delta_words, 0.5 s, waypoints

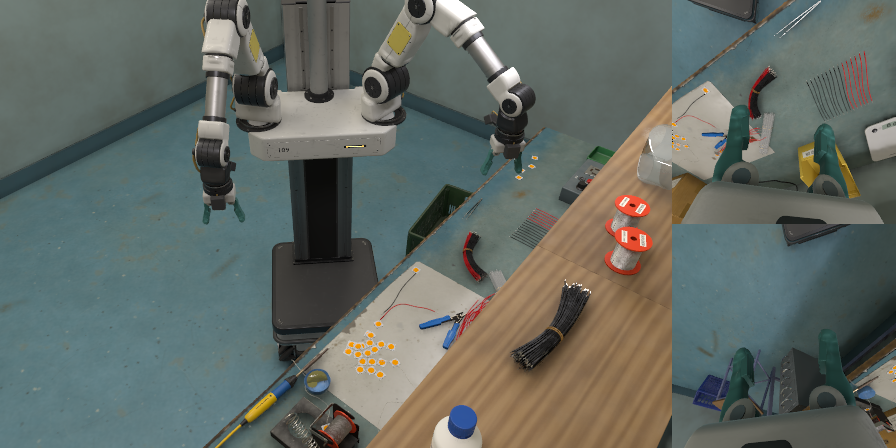R -283 940 1069, 0 100 0, 100 0 8, 72. L 411 869 1170, 0 100 0, 100 0 8, 72. Camera 1108, 0 67 74, 100 1 0

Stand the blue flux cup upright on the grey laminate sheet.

R down 120 tipaway 0 L left 1 down 120
